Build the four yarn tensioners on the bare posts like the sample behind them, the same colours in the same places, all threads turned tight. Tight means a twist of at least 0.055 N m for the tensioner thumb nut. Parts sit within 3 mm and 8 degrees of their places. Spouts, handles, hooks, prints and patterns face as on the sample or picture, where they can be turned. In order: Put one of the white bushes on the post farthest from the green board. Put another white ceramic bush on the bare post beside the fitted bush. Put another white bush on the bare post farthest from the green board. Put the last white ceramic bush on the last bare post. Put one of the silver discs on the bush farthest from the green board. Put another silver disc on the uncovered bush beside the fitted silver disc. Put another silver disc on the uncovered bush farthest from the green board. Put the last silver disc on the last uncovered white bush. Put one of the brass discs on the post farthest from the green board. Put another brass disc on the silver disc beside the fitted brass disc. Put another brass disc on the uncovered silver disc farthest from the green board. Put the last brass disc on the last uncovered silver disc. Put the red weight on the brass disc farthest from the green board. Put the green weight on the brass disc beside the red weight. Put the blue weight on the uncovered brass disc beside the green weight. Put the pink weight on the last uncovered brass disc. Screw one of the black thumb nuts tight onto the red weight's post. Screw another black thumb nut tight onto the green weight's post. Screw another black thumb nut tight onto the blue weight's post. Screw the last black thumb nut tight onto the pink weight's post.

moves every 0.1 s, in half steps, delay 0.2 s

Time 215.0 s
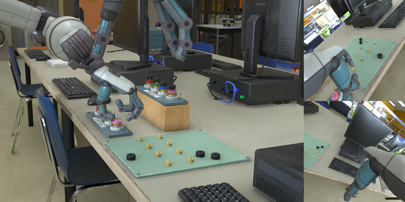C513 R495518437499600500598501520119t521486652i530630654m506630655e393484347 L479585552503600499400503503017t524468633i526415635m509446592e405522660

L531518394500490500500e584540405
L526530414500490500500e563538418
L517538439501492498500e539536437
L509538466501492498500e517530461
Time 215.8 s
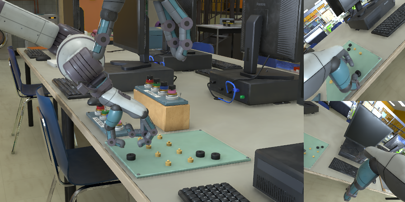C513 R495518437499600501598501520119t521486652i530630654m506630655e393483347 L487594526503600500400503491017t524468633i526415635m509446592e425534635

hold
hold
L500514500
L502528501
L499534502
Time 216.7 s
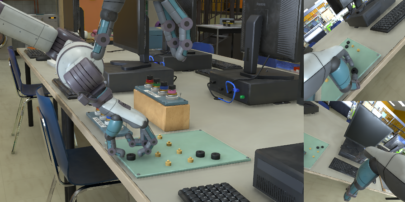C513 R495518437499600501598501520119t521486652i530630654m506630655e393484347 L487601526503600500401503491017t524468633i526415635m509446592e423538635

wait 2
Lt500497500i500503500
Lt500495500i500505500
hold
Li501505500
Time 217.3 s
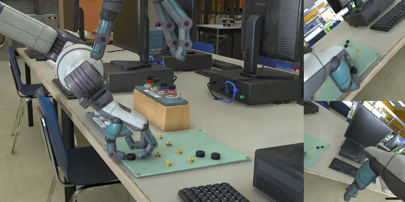C513 R495518437499600501598501520119t521486652i530630654m506630655e393484347 L487603526503600500401503490016t524468633i526416635m509446592e423539634

Li501505500
Lt500502500i500501500
Lt500500499i500502499m500500497
Lm500501496
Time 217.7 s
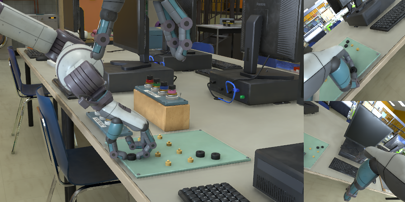C513 R495518437499600501598501520119t521486652i530630654m506630655e393484347 L487603526503600500401503490010t524464633i526421635m509446592e423539634

Lt500496499i500503499
L500498500m500500496e504492500
L500494500m500500496
L500490500i501504499m500500496
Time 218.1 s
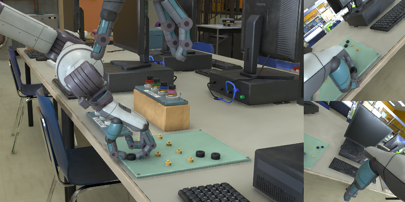C513 R495518437499600501598501520119t521486652i530630654m506630655e393484347 L487603526503600500401503490010t524464632i526422635m509447589e423539634

L500486500m500500496
L500480500m500500496
L500482500
Lm500499497
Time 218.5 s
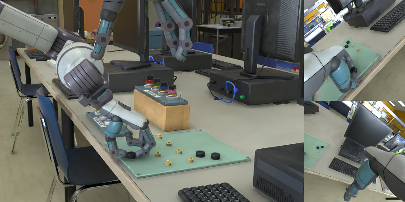C513 R495518437499600501598501520119t521486652i530630654m506630655e393484347 L487601526503600500401503491009t524464633i527422635m509446584e423538635

hold
hold
L500488500
L499472502
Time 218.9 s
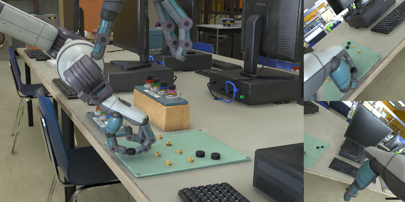C513 R495518437499600501598501520119t521486652i530630654m506630655e393483347 L487599526503600500401503490010t524464633i527422635m509445580e424537635

L498454508e506474510
L494446519500498500500e503466520
L487448550e481464544
L478460579e454468568
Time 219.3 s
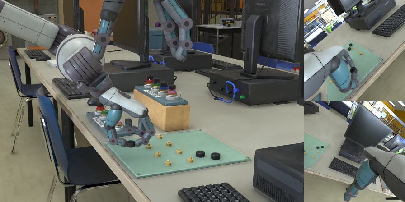C513 R495518437499600501598501520119t521486652i530630654m506630655e393483347 L487590528504600500401504490010t524464633i527422635m509445580e424532637

L473476599500498500500e435470581
L470492605e425472582
L471498603501498503500e420472579
L471498603501498503500e416470575
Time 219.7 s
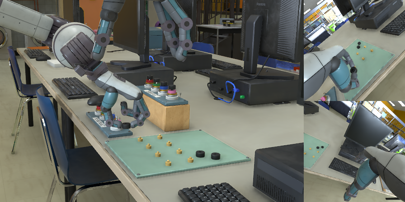C513 R495518437499600501598501520119t521486652i530630654m506630655e393483347 L482585544504600500401504489010t524464633i527422635m509445580e416528649

L471498603e412468570
L470500602500498500500t501496499m500499500e406466567
L471500603e404464559
L471500603500498500500e401462556
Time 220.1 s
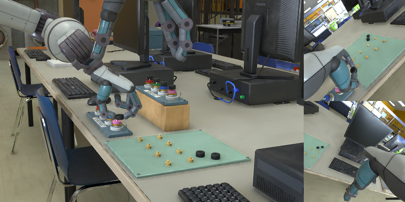C513 R495518437499600501598501520119t521486652i530630654m506630655e393483347 L475584568503600500401503487010t524464633i527422635m509445580e393520668

L471500603e402458549
L471500603
L471498603499498502500
L470498602499496502500
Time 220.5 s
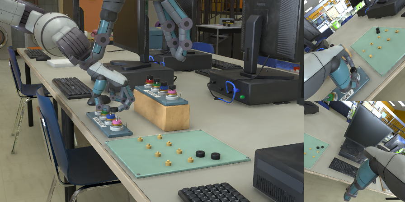C513 R495518437499600501598501520119t521486652i530630654m506630655e393483347 L470584587504600500401504487010t524464633i527422635m509444580e378513677

L471498603
L472498601
L474500589500498500500
L480500571
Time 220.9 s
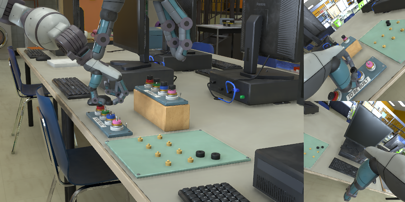C513 R495518437499600501598501520119t521486652i530630654m506630655e393483347 L464584609503600500401503485010t524464633i527422635m509444580e357505683

L487500550
L492498532502498501500
L495500518
L499500511
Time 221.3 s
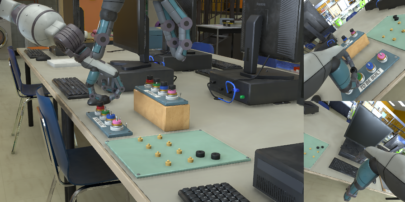C513 R495518437499600501598501520119t521486652i530630654m506630655e393483347 L460584622503600500401503484010t524464633i527422635m509444580e343499686

hold
hold
hold
L498508499
L498514499e504498500
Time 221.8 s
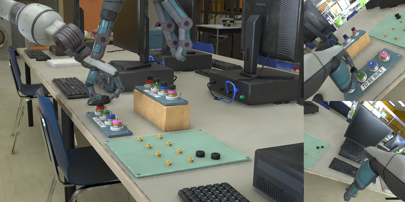C513 R495518437499600501598501520119t521486652i530630654m506630655e393484347 L460584624503600500401503483010t525464633i527422635m509444580e341498686

L498520499e504498502
L500518500
L500518500
L500512500
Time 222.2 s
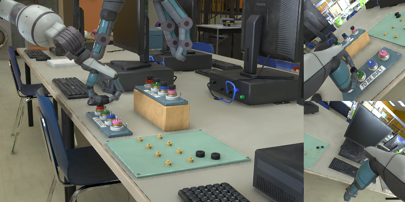C513 R495518437499600501598501520119t521486652i530630654m506630655e393483347 L460587624503600500401503483010t525464633i527422635m509444580e342498686

L498514499
L498514499
L500514500
L502510501
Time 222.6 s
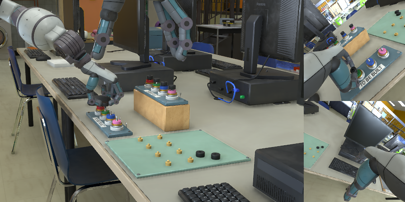C513 R495518437499600501598501520119t521486652i530630654m506630655e393484347 L459590624503600500401503483010t525464633i527422635m509444580e343500685

L500508500
L500506500
hold
hold
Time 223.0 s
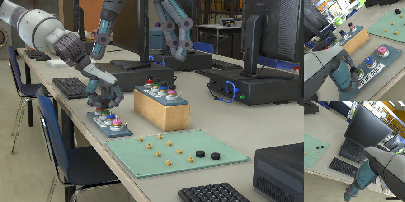C513 R495518437499600501598501520119t521486652i530630654m506630655e393484347 L460592624503600500401503483010t525464633i527422635m509444580e343500685

hold
Lt501498500i500502500
L501504498t500499500i500501500
L507506488t500501500i500499500
L514508478t500501500
L523506478t501501500i500498500
L526502489t501502500
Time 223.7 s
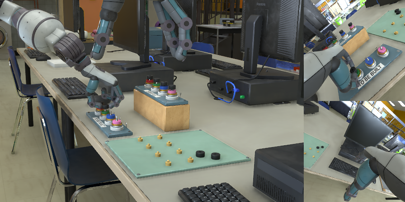C513 R495518437499600501598501520119t521486652i530630654m506630655e393484347 L460592623503600500401503483011t524464633i527422635m509444580e344501685

L510500503501500498500t501502500i500497500
L490500518t500501499
L486500529
L493500535t498500498
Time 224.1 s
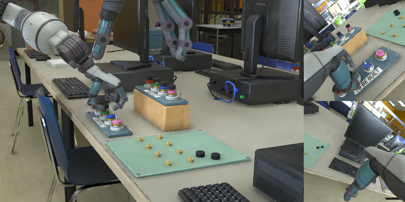C513 R495518437499600501598501520119t521486652i530630654m506630655e393484347 L463593621504600501401504483016t526468634i527419635m509444580e347502685

L504500534t498499498
L509500530
L482500513t499498499
L455498496
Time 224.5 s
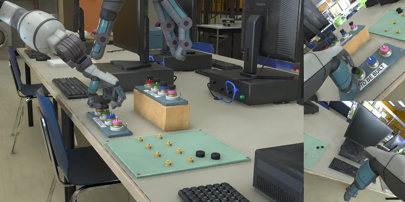C513 R495518437499600501598501520119t521486652i530630654m506630655e393483347 L461593627504600501401504483017t525469633i527418635m509444580e343501685

L467498485t500499501i499499500m500501504
L500500479t500499501m500500507
L515502472m500500507
L512502466m500500505
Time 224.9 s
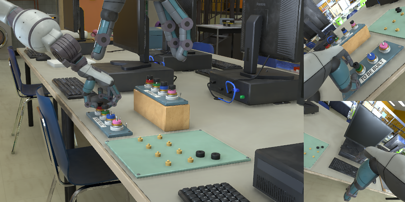C513 R495518437499600501598501520119t521486652i530630654m506630655e393484347 L456593627504600501402504483016t524467632i526417636m509445581e339499686

L499500465e521502500
L491500470m500501501e513500500
L518500487
L545502504i500502499
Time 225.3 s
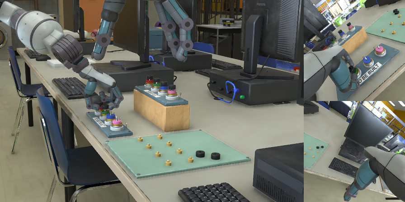C513 R495518437499600501598501520119t521486652i530630654m506630655e393483347 L458593620504600501401504483016t524467633i525416636m509445588e344501685

L534500516i500501500m500500502
L500500521i500499500m500500503
L484498530i500499500
L489500537
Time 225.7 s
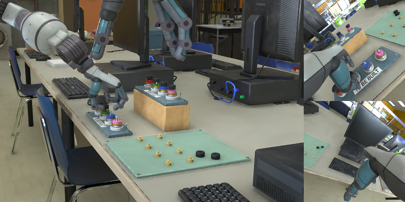C513 R495518437499600501598501520119t521486652i530630654m506630655e393483347 L463593620503600500401503484015t525467633i526418635m509446589e348503685

L505500537t497499500
L511502534
L483500514t499498499
L453500495
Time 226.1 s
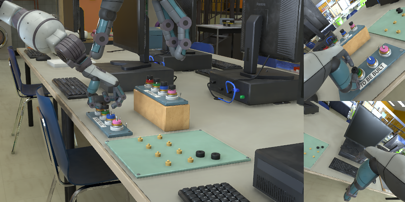C513 R495518437499600501598501520119t521486652i530630654m506630655e393483347 L461593627504600501401504483016t524468634i526417635m509446591e343500685

L466498484t501500500m500500501
L500498479
L517502473i500501500
L514502466
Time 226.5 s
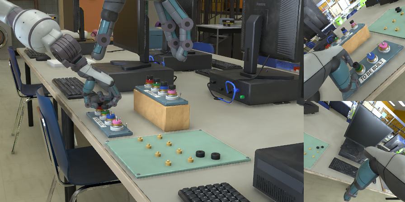C513 R495518437499600501598501520119t521486652i530630654m506630655e393483347 L456593627504600501401504483015t523466633i525416635m509446591e339499686

L498500467
L490498472i500502500
L518498487
L547500505e538506498
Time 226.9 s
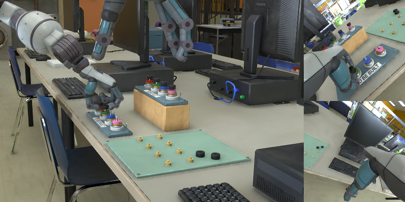C513 R495518437499600501598501520119t521486652i530630654m506630655e393483347 L458593620503600500401503483015t524467633i525416636m509446592e344502685

L534502516
L500500521i500499500m500500501
L484500530
L489500537t497498500
